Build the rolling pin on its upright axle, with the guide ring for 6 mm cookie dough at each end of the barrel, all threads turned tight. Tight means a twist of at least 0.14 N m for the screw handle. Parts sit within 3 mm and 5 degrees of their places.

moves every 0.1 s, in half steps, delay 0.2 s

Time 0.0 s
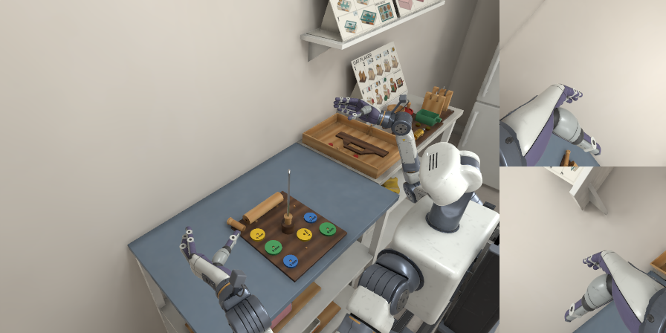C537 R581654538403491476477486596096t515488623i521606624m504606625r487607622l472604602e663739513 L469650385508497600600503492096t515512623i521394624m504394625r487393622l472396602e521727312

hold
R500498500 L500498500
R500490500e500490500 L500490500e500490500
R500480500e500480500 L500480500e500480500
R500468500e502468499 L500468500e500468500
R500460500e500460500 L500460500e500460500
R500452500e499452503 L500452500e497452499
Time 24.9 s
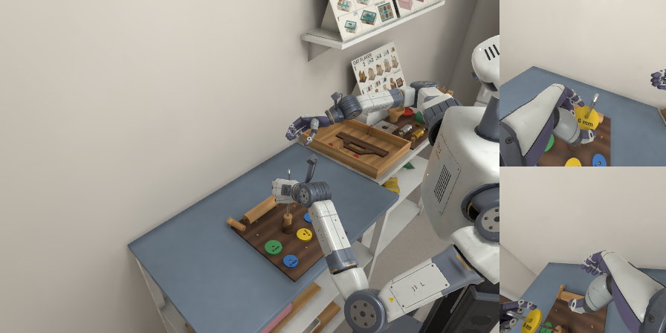C537 R535670515442555440428500570067t515506625i521588626m504588625r488589622l472591609e659649552 L522694468520568571597498474034t515488625i515421625m506456567r490458559l479460554e562690354

L500596500e532528494
L500594500e529524498
L499582498
L500566500t500495500i500504500
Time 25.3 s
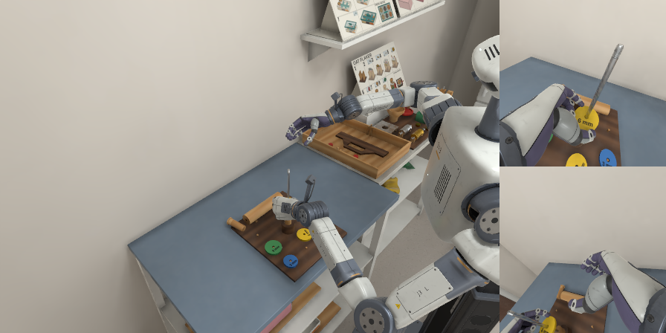C537 R535670515442555440428500570067t515506625i521588626m504588625r488589622l472591609e660649552 L522713468520568571597498474034t515488625i515421625m506456567r490458559l479460554e568696352

L500542500t500498500i500501500
L500526500t500501500i500499500
L498510501t500503500i500497500
L500504500t500505500i500495500
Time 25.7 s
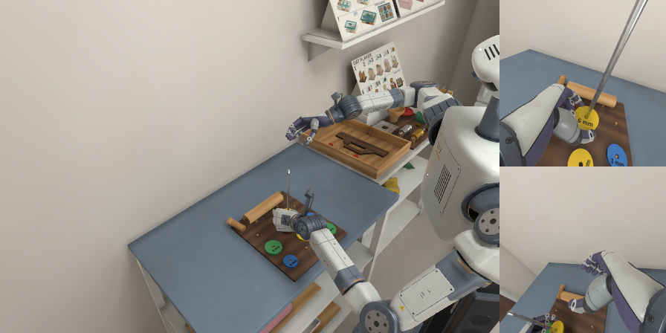C537 R535670515442555440428500570067t515506625i521588626m504588625r488589622l472591609e659649552 L522723468520567571597498474035t515489625i515420625m506456567r490458559l479460554e572698353

Lt500509500i500491500m500500503r500501503l500500502
Lt500506499m500500505r500502503
Lt500502499m500500506r500502504
R490510495 L494498485t500498500i500499500r500501503l500500502
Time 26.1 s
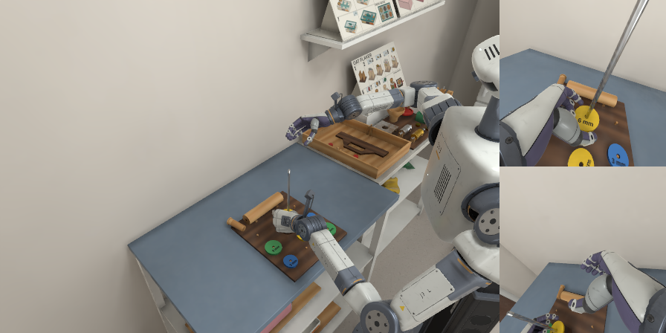C537 R535670515442555440428500570067t515506625i521588626m504588625r488589622l472591609e659649552 L522724468520568571597498474047t515496625i515412625m506456569r490459561l478460555e572698353

R473528485502500499500 L488492456i500501500m500500503
R464538479504502499500 L485492442498496501500r500500502l500500502
R466538483504502499500 L491498448494492502500l500500502
R471534485504502499500 L501504461492490501500r500499502l501501502
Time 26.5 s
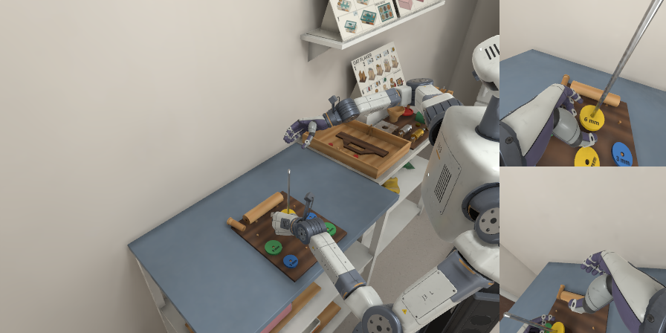C537 R531675512442556440428500570067t515506625i521588626m504588625r488589622l472591609e653646554 L520723461519568571597498475045t515495625i515412625m506456574r490460564l478460557e572697347

R476532488503500497500 L504504471492490501500l501501502e509502479
R475532486503500497500 L504504471492490501500e508500482
R470536483505502496500 L508508469490490502500e516506486
R453556473509502495500 L535516479482482503500e539526507
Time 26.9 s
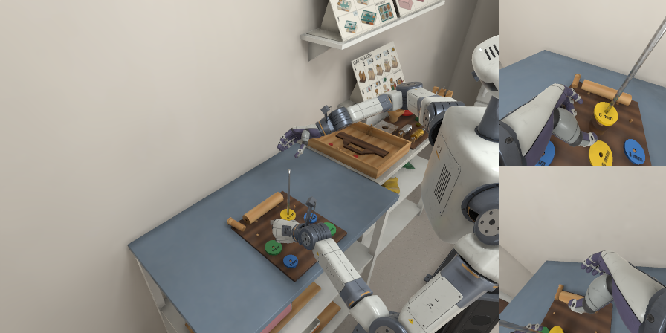C537 R525682510442558442429499570067t515506625i521588626m504588625r488589622l472591609e646654553 L520724454513572568598498483045t515494625i515412625m506456574r491460566l479461560e574698342

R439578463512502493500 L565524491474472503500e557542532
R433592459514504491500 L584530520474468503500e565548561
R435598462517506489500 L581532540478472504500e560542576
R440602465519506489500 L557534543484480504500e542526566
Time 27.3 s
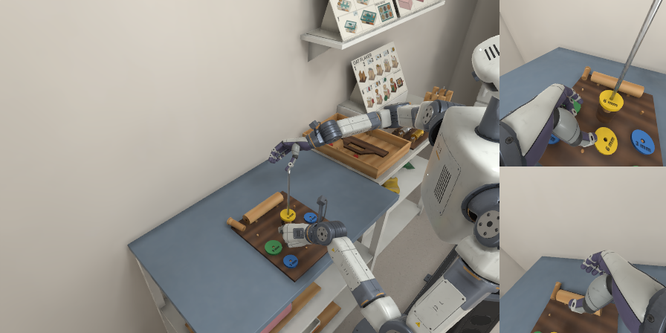C537 R514696503444565448430497571067t515506625i521588626m504588625r488589622l472591609e634674544 L530729452501582558600499499045t515494625i515412625m506456574r491460566l479461560e584705347

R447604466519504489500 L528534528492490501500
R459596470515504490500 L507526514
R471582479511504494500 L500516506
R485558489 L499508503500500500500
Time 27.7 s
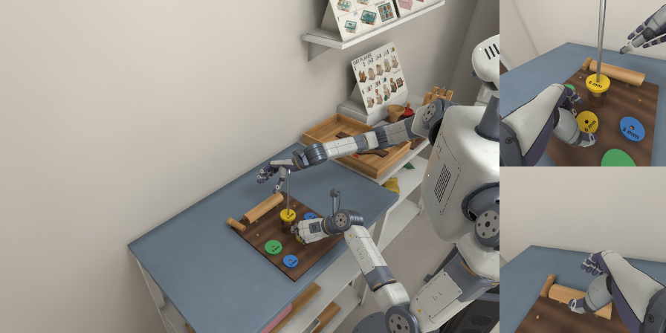C537 R503717497449575458432494573067t515506625i521588626m504588625r488589622l472591609e622688531 L537735458495586551600500509045t515494625i515412625m506456574r491460566l479461560e590709356

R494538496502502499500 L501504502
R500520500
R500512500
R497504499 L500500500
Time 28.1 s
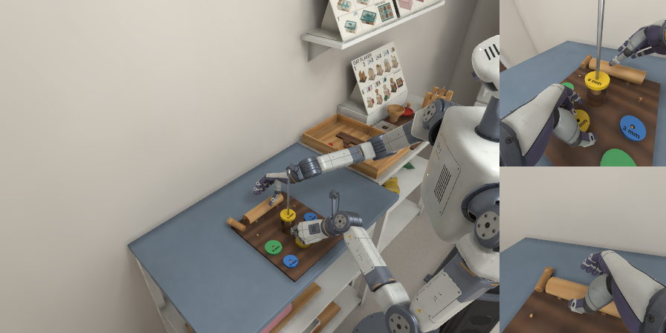C537 R501726495449576460433493573067t515506625i521588626m504588625r488589622l472591609e620692526 L537736458495586551600500509045t515494625i515412625m506456574r491460566l479461560e590709357

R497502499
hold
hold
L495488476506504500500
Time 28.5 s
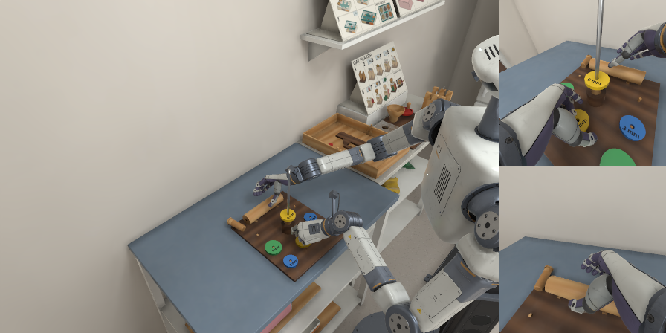C537 R501727495449576460433493574067t515506625i521588626m504588625r488589622l472591609e620693525 L537736458495586551600500509045t515494625i515412625m506456574r491460566l479461560e591709357

L490478455515510501500
L487482447523516500500
L489494459528520500500
L493508481522514500500
